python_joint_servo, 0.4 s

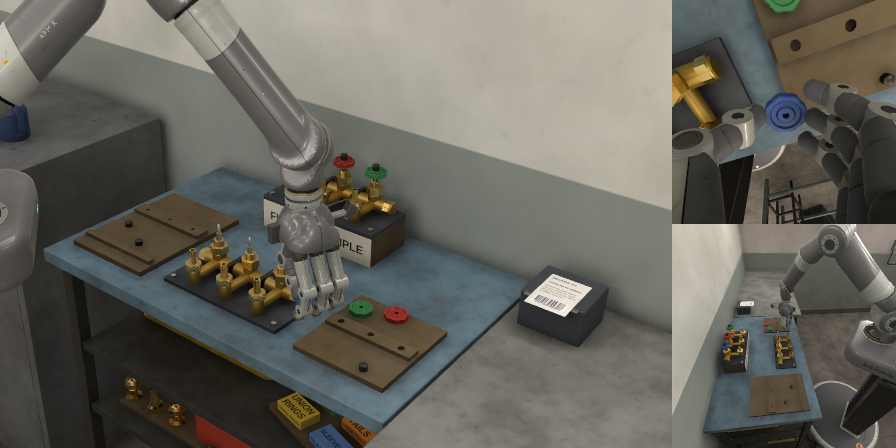R joints -23 43 -33 107 20 44 34, 594 -36 84, 2 -5 -100, 31 -95 5, 38, tips 0 -30 176, 30 27 177, 0 31 178, -30 27 178. Torso joints 810. Base. Camera 323 -1283 917, 22 85 -48, 97 -24 2
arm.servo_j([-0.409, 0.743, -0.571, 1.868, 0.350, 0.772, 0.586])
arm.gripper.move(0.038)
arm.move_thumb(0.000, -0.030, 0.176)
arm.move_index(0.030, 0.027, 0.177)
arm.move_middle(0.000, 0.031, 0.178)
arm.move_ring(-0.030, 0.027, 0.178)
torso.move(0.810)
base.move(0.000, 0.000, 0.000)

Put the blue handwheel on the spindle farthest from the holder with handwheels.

arm.servo_j([-0.654, 0.608, -0.650, 1.983, 0.270, 0.815, 0.773])
arm.gripper.move(0.023)
arm.move_thumb(0.000, -0.026, 0.175)
arm.move_index(0.030, 0.027, 0.178)
arm.move_middle(0.000, 0.026, 0.177)
base.move(0.000, 0.000, -0.001)
